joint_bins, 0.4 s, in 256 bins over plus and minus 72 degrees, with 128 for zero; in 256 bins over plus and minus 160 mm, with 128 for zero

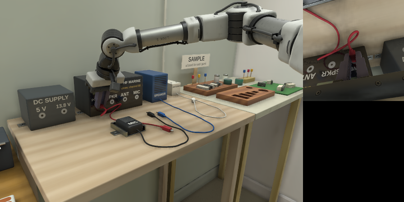R joints 45 102 -99 98 -102 66 -118, 859 29 50, 43 -3 -90, 5 100 0, 12. Torso joints 616. Camera 237 387 277, 69 -66 -29, -69 -72 3

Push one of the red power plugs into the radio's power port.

128 128 128 127 129 128 127 60 128
